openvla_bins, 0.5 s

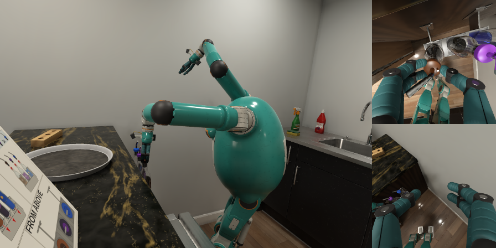R -23 -348 1475, -68 63 36, 32 -18 93, 50, tips 0 -34 146, 12 33 147, -12 33 147. L -210 179 1138, -12 98 17, -12 -19 97, 22, tips 0 18 144, 12 -21 146, -12 -20 145. Base. Camera 1373, 5 -97 -22

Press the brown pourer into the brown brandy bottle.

128 128 128 128 128 128 102 128 128 128 128 128 128 128 128 128 127 137 130 128 128 128 14 128 128 128 128 126 130 128 130 127 128 128 128
